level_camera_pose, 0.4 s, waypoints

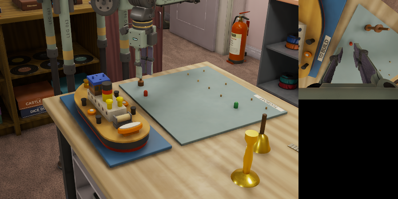R -21 481 1146, 0 100 0, 55 0 84, 31. Base. Camera 587, 0 46 89, 100 0 0
R495620536500600500555500584031 B500500500

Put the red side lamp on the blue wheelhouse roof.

R497639538500600500553500585031
